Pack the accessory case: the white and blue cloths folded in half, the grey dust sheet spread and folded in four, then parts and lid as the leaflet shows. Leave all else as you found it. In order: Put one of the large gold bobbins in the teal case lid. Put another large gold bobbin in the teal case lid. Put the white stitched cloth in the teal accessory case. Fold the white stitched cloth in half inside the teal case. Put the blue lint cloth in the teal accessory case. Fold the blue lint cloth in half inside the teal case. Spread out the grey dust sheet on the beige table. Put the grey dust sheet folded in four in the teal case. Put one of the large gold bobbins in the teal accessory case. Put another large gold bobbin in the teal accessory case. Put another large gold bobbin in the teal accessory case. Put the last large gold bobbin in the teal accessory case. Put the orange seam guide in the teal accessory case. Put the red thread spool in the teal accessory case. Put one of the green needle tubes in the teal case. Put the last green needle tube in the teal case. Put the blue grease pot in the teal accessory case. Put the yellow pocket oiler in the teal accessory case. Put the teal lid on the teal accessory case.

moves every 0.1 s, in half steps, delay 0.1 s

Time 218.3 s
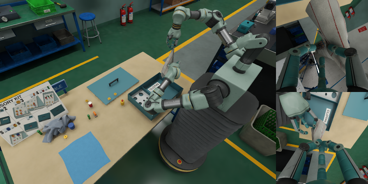C550 R573652492500600500451500587000t500492648i502504645m493503648e641603509 L588689482527542586405500530039t500528647i523487646m476486646e536698382

L495506508
L496506505
L499502503
hold
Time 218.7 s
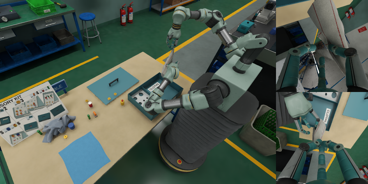C550 R573652492500600500451500587000t500492648i502504645m493503648e641603509 L586691484527542586405500530039t500528647i523487646m476486646e536699382

hold
L502498499
hold
hold
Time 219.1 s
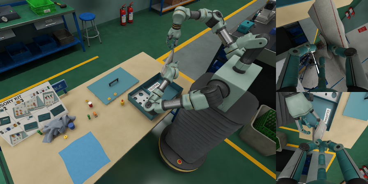C550 R573652492500600500451500587000t500492648i502504645m493503648e641603509 L586691484527542586405500530039t500528647i523487646m476486646e536699382

hold
hold
hold
hold
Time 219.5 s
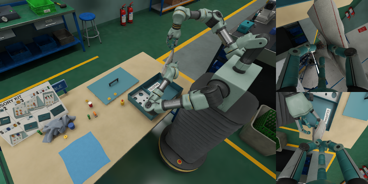C550 R573652492500600500451500587000t500492648i502504645m493503648e641603509 L586691484527542586405500530039t500528647i523487646m476486646e536699382

hold
hold
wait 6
L503498501
L503502501
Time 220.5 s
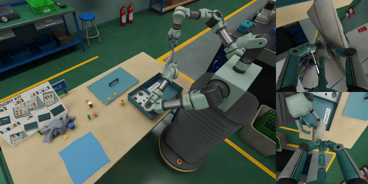C550 R573652492500600500451500587000t500492648i502504645m493503648e641603509 L586691484527542586405500530039t500528647i523487646m476486646e536699382

L503504501
L503510498
L503512498
L503514498
